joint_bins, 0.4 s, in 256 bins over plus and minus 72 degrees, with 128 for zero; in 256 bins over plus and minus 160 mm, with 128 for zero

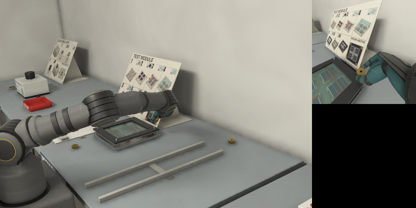R joints 37 71 65 72 -10 37 -10, 616 156 76, -24 66 -71, 94 34 0, 12, tips 13 23 104, 12 56 105, 5 38 53. Torso joints 526. Base. Camera -78 -994 565, 50 81 -30, 84 -54 -8

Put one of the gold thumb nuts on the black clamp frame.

128 129 128 128 128 128 127 0 128 128 128 128 128 128 128 128 128 128 128 128 128
